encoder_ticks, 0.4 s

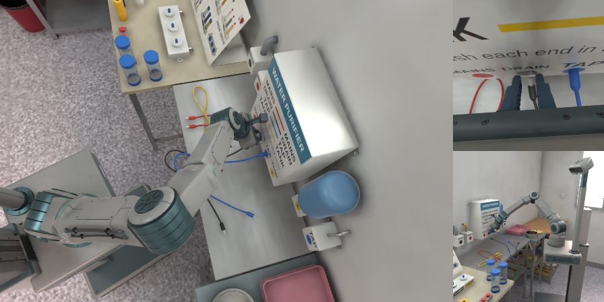R joints 44 50 61 104 84 -44 83, 692 -52 175, 58 -16 -80, -28 -96 -1, 20. Torso joints 537. Base. Camera 336 -258 1033, 26 23 -94, 84 -53 10
2546,2616,2737,3235,3007,1550,2997,20,537,0,0,2048

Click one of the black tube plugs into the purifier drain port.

2545,2613,2730,3250,2964,1556,3039,20,537,0,0,2048
